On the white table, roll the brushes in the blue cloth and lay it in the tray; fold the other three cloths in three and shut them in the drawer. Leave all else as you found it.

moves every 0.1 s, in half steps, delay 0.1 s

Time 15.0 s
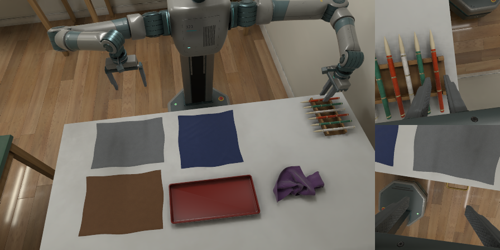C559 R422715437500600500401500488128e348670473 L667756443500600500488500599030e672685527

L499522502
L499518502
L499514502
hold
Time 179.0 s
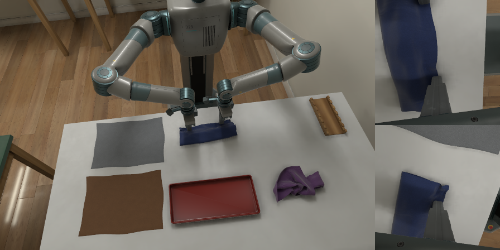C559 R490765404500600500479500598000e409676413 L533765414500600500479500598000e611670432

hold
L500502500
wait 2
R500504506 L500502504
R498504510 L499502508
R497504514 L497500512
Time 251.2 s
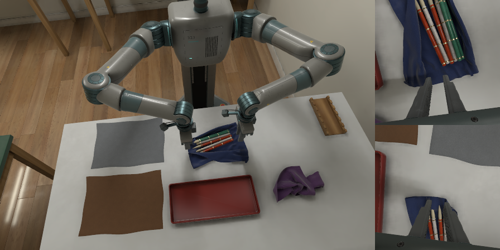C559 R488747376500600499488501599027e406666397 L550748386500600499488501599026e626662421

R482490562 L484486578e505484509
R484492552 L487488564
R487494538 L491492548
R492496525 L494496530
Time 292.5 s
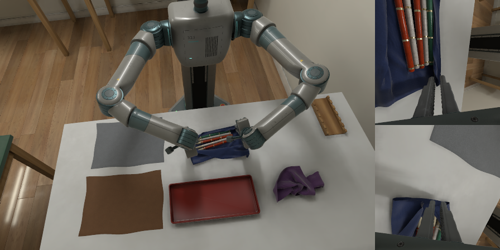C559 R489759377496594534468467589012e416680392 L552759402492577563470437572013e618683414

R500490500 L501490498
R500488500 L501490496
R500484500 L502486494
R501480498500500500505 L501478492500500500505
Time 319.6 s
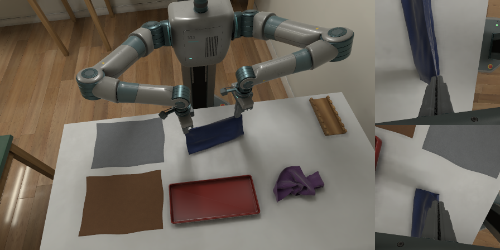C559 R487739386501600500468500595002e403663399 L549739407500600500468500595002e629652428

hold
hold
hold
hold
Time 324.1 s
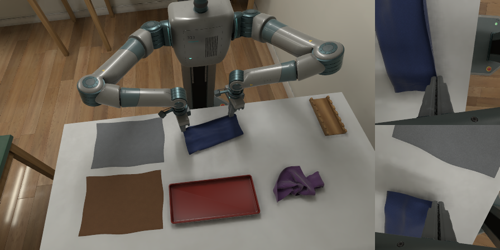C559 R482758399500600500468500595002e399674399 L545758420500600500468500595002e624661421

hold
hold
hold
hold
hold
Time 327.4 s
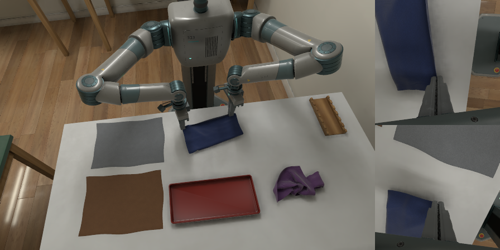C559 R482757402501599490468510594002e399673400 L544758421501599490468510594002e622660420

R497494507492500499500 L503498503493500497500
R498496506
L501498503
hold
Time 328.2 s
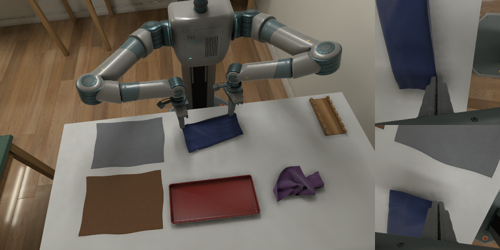C559 R481757403502599486468514594002e398672400 L545758422502599486468513594002e621660419

hold
hold
hold
hold
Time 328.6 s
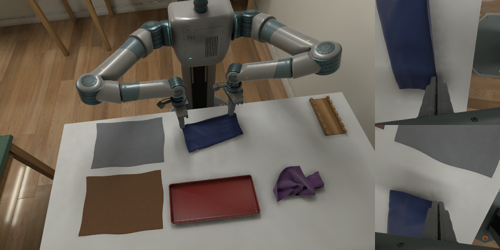C559 R481757403502599486468514594002e398672400 L544758422502599486468513594002e621660419

hold
hold
hold
hold
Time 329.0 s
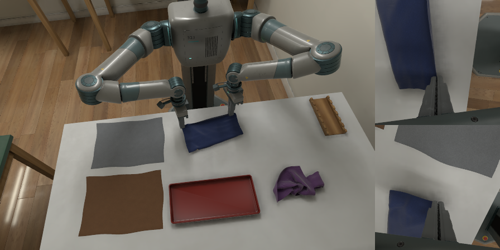C559 R481757403502599486468514594002e398672400 L544758422502599486468513594002e621660419

R499502502497500501500 L501502503498500499500
R499506502496500500500 L501504503496500500500
R499510502494500500500 L501506503494500500500
R499508502494500500510 L500506504494500500510
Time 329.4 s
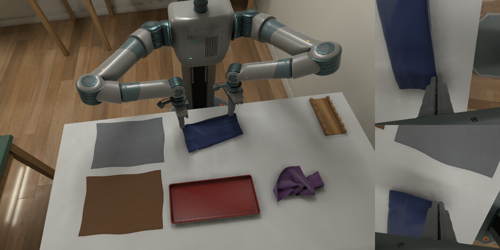C559 R481757403502599485468515594002e398673400 L544758422501599485468515593002e621660419

R499504502496500500506 L500504504494500498506
R500500504497500501508 L500500506
R500496504 L500496506498500499507
R500494506500500500506 L500494506500500500512
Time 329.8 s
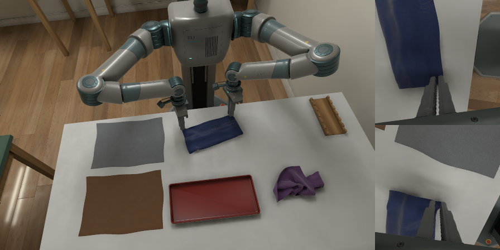C559 R481758403502598483468517593012e399674400 L544759422502598482468517593013e620661418

R500492504 L499492504
R500490504500500500504 L499490504500500500505
R501486503 L499486502502500501500
R501480503502500501504 L499482502502500501504
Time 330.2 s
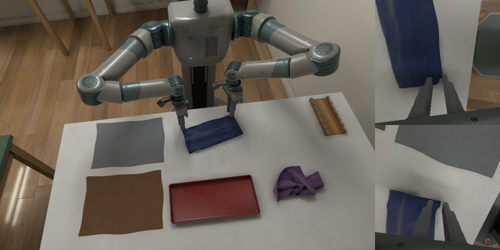C559 R481757404502599483468517593022e399673400 L544757423502598483468517593023e620660418

R502476501504500500500 L502476501504500501500
R501472498506500500504e493478506 L503472499504500500503
R501474496506500500500e498476506 L501474498506500500500
R502478494506500500503e499482504 L501478496508500501503
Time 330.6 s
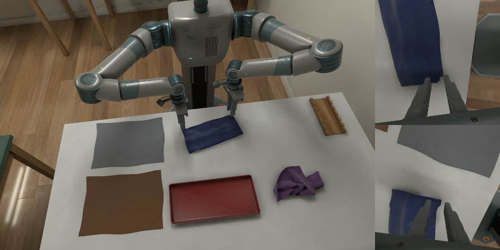C559 R481753403502599486468514594030e398670401 L544754422502599485468515594030e621657420

R504484489506500500500 L503484493508500501500
R507490483508500501503 L508488486508500501503
R510494474508500501500 L512492477508500501500
R513496462508500501503 L517494468508500501503
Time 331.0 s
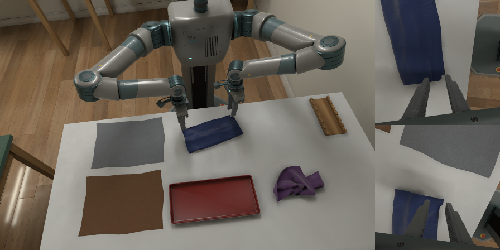C559 R482751401501599490468510594036e398668401 L545752420501599490468510594036e624656422

R515496452508500501500 L522494461508500501500
R515496446508500501500 L524496456508500501500
R517496442508500501500 L526496452508500501500e524506516
R518496440508500501504 L526496450508500501504e518504514
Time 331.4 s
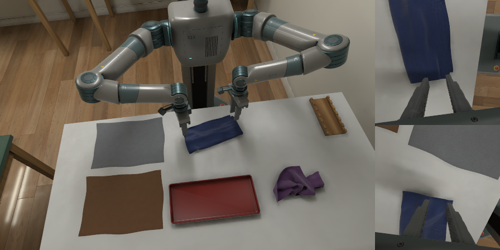C559 R484751392501600495468505595039e400669399 L549751413501600495468505595039e628657425

R517496442506500500500 L526496452506500500500
R515496446506500500500 L524496456506500500500
R513498456 L519498463
R510498465e521498491 L516498472504500501500
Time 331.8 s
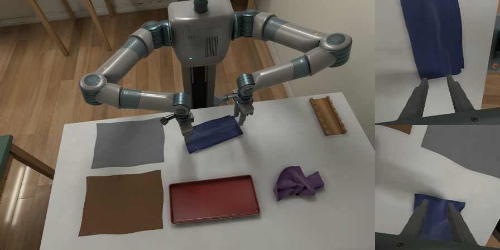C559 R487751383500600499468501595043e404670398 L553751405500600499468501595043e631657427

R506498479502500501500 L509498482
hold
hold
hold
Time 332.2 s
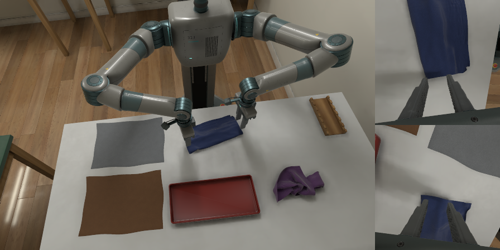C559 R488751380500600500468500595043e406669397 L554751403500600500468500595043e632658427

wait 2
R505506504 L496508500
R510514506500500500503 L491518501
R516526509 L486530498
R520530508 L484536498
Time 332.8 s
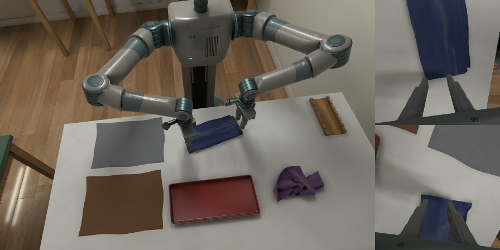C559 R489752381500600500468500595046e407670396 L553753403500600500468500595043e631659426

R519532507 L484538498
R515530506 L487534499
R509528506 L491530501
R504526506 L495524502
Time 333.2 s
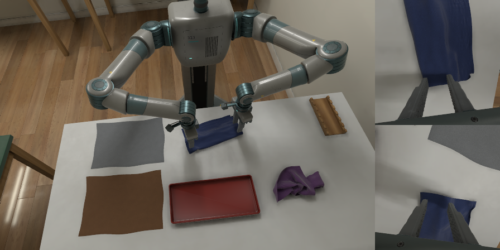C559 R492758381500600500468500595046e409673395 L551759402500600500468500595043e628663423

R503524503 L497522501
R501522503 L500520500
R499520502 L501518503
R499520502 L501516503
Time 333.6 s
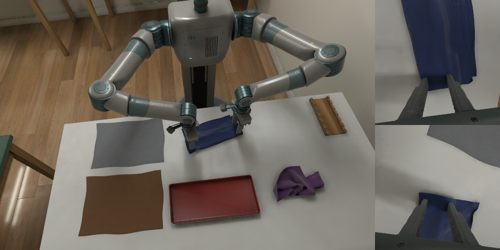C559 R492762382500600500468500595046e410676394 L551763402500600500468500595043e628666422

R499518502 L499514502
R499516502498500499497 L499512502
R499514502 L499510502
R499512502 L499508502
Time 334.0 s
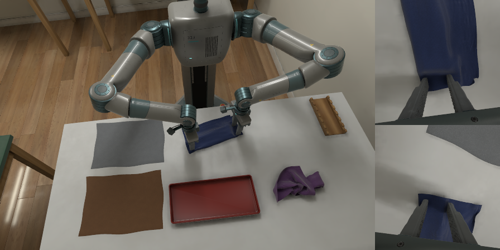C559 R492764382500600500468500595043e410678394 L550765402500600500468500595043e628667422

hold
hold
L502504501
R499508502502500501503
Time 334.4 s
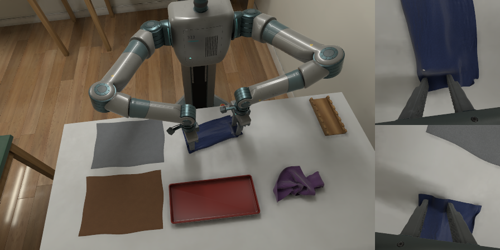C559 R492765382501600499468501595043e410678394 L550765402500600499468501595043e628668421

hold
hold
hold
hold
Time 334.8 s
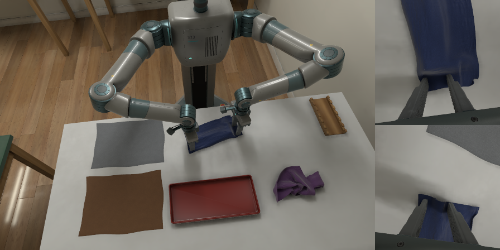C559 R492765381501600499468501595046e410678394 L550765402500600500468500595043e628668422

hold
hold
hold
hold
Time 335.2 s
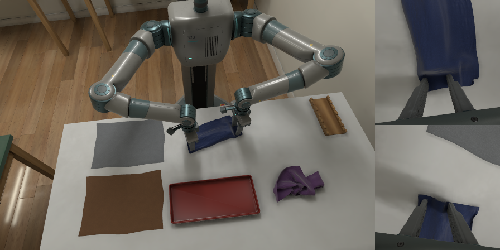C559 R492765381501600499468501595046e410678394 L550765402499600500468500595043e628668422

hold
R499506504501500503490 L501504503501500498493
R499506504501500503490 L499504502
R500506504
L499504502500500500500
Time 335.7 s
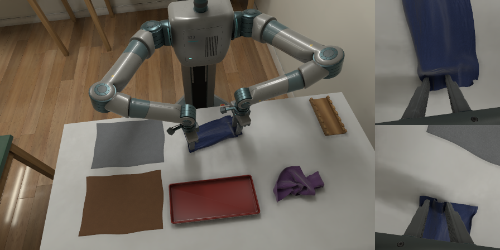C559 R492765381501600499468501595036e410678394 L550765402500600500468500595036e627668421

hold
R500506504502500501493 L499504502500500500492
hold
hold
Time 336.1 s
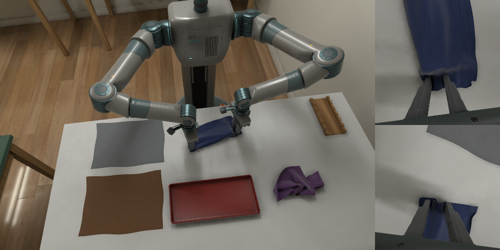C559 R492765381500600499468501595029e410678394 L550765402500600500468500595029e627668421

hold
R501506503502498501492 L499504502500500500493
hold
hold
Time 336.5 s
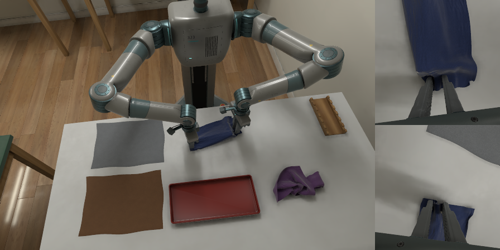C559 R492765382501600499468501595022e410678394 L550765402500600500468500595022e627668421

hold
R501506503502500501492 L499504502500500500492
hold
hold
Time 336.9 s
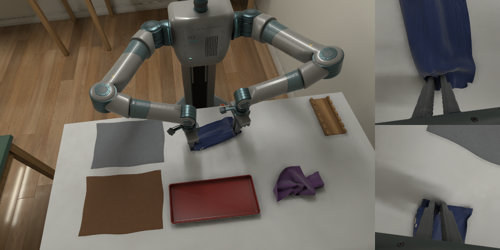C559 R492765382500600500468500595014e410678394 L550765402500600500468500595015e627668421

R501500503 L499504504
R501500503500500500494 L499504504500500500493
hold
hold
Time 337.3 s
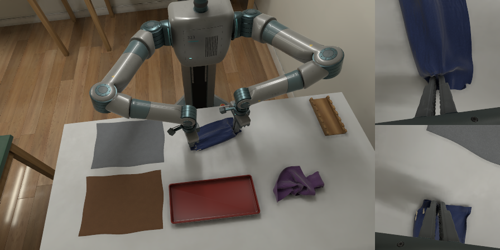C559 R492765382500600500468500595007e410678394 L550765402500600500468500595009e627668421

hold
hold
R501500503 L499504502
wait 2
R501500503500500500495 L499504504
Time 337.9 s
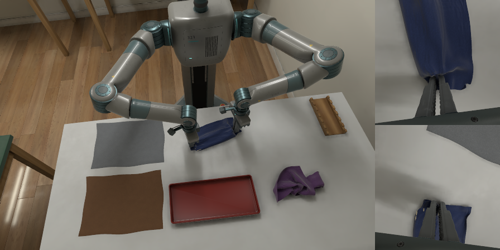C559 R492765382500600500468500595007e410678394 L550765402500600500468500595009e627668421

hold
hold
hold
hold
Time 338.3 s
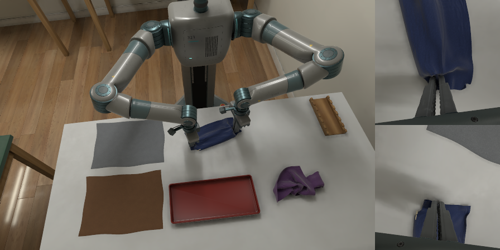C559 R493765382500600500468500595004e411678394 L550765402500600500468500595009e627667421

hold
hold
hold
hold
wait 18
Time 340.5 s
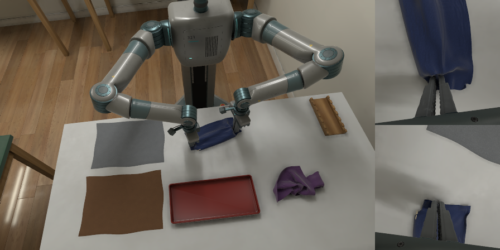C559 R493765382500600500468500595004e411678394 L550765402500600500468500595009e627667421

hold
hold
hold
hold
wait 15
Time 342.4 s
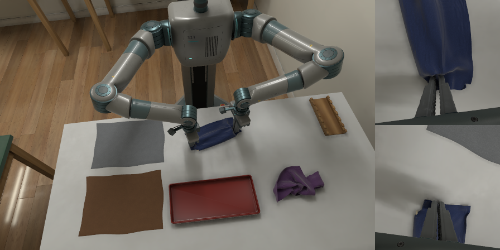C559 R493765382500600500468500595004e411678394 L550765402500600500468500595009e627667421

hold
hold
hold
hold
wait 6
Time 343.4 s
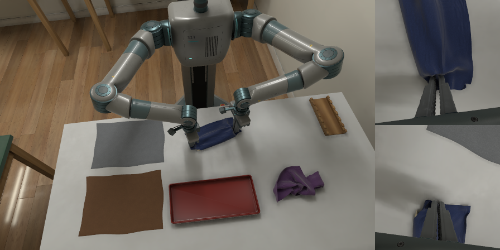C559 R493765382500600500468500595004e411678394 L550765402500600500468500595009e627667421

hold
R499496502 L499500504
R499492502 L497496503e498494499
R499488502 L497490503
R501484503 L497486501
R501480503 L499480502
